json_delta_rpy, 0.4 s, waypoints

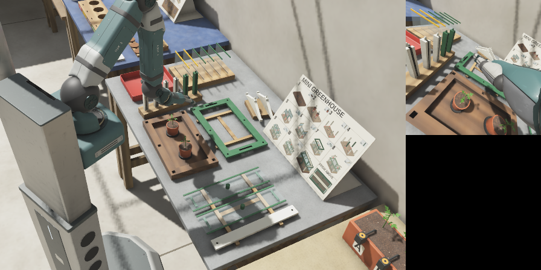R 471 3 131, 9 24 -97, 92 -38 -1, 21, tips 60 102 74, 25 131 107, 5 145 109. Base. Camera -506 -892 1233, 59 44 -68, 63 -77 5

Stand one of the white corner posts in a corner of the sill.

{"arm": {"grip": 0.00, "thumb": {"thumb_x": 4.3, "thumb_y": -5.8, "thumb_z": 4.1}, "index": {"index_x": -2.5, "index_y": -48.7, "index_z": -1.0}, "middle": {"middle_x": 0.1, "middle_y": -56.8, "middle_z": 4.1}}}
